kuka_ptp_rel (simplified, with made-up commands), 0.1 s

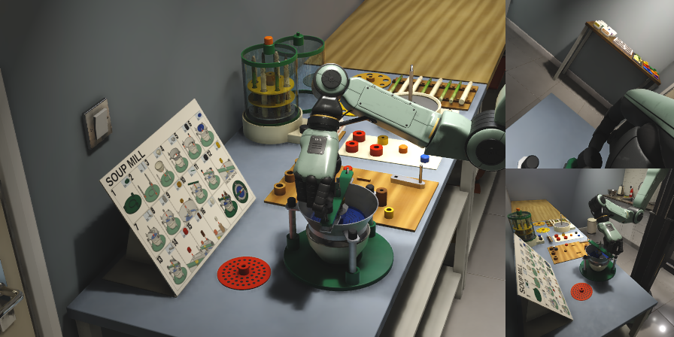R joints -13 20 94 41 -107 -72, 527 239 188, -1 4 -100, -18 98 4, 10, tips 23 35 129, 24 75 130, 8 54 76, -14 52 67. Torso joints 826. Base. Camera -66 1457 1059, 46 -74 -49, -87 -50 -6

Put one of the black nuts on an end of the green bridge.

PTP_REL {A1 -0.01, A2 -0.16, A3 -0.02, A4 -0.22, A5 0.31, A6 -0.18}
GRIP(0.0)
